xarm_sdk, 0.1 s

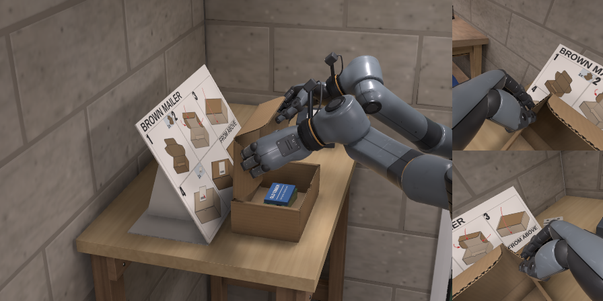R 633 -215 190, 70 43 -57, 46 -88 -11, 0, tips 17 39 124, 24 56 125, 6 55 124, -13 52 120. L 682 13 191, 48 -63 -60, -74 -66 11, 0, tips 18 -38 123, 24 -55 125, 6 -54 123, -13 -50 120. Base. Camera 598 1235 773, 10 -90 -42, -99 -10 -2
right.set_servo_cartesian([633.0, -214.9, 190.2, -169.5, -54.5, 18.8])
right.set_gripper_position(0)
right.move_thumb(17.4, 39.4, 123.7)
right.move_index(24.2, 55.7, 125.2)
right.move_middle(5.6, 54.5, 123.9)
right.move_ring(-13.1, 52.5, 120.2)
left.set_servo_cartesian([682.3, 12.6, 191.4, 170.0, -52.2, -40.2])
left.set_gripper_position(0)
left.move_thumb(17.9, -38.5, 123.1)
left.move_index(24.2, -55.4, 124.5)
left.move_middle(5.6, -53.7, 122.9)
left.move_ring(-12.9, -50.3, 120.1)
base.move(0.0, 0.0, 0.0)

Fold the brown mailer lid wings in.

right.set_servo_cartesian([630.4, -199.7, 186.2, -167.2, -58.7, 11.4])
right.move_thumb(18.6, 56.4, 117.5)
right.move_index(23.1, 43.2, 120.4)
right.move_middle(5.6, 50.4, 122.6)
right.move_ring(-13.3, 52.3, 120.1)
left.set_servo_cartesian([672.9, -0.3, 185.7, 168.3, -56.5, -32.2])
left.move_thumb(18.9, -53.4, 118.1)
left.move_index(23.1, -44.8, 120.4)
left.move_middle(5.6, -50.1, 121.6)
left.move_ring(-13.1, -49.6, 119.8)
